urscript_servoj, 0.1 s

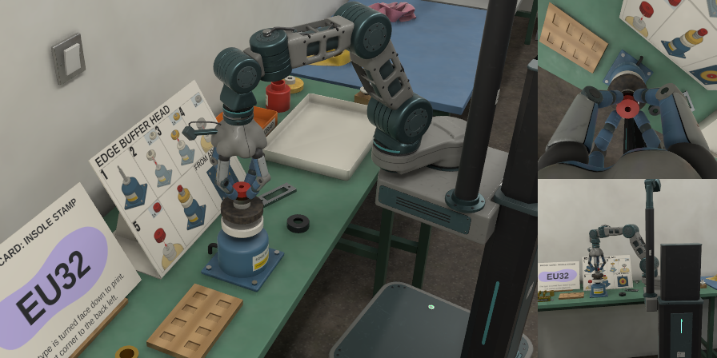R joints -66 -1 23 78 1 79 158, 294 541 213, 0 0 -100, -3 -100 0, 33, tips 0 -23 158, 28 0 157, 0 29 158, -28 0 157. Torso joints 573. Base. Camera -439 1491 1030, 47 -68 -55, -82 -57 0
servoj([-1.1479, -0.0236, 0.3964, 1.3616, 0.0141, 1.3827, 2.7584])
rq_move(202)
set_thumb([0.000, -0.023, 0.158])
set_index([0.028, 0.000, 0.157])
set_middle([0.000, 0.029, 0.158])
set_ring([-0.028, 0.000, 0.157])
set_torso([0.573])
set_base([0.000, 0.000, 0.0000])

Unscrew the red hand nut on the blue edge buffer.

servoj([-1.1318, -0.0450, 0.3911, 1.3698, 0.0126, 1.3797, 2.6513])
rq_move(200)
set_thumb([0.000, -0.024, 0.157])
set_index([0.024, 0.000, 0.157])
set_middle([0.000, 0.030, 0.157])
set_ring([-0.027, 0.000, 0.157])
set_base([0.000, 0.000, 0.0002])
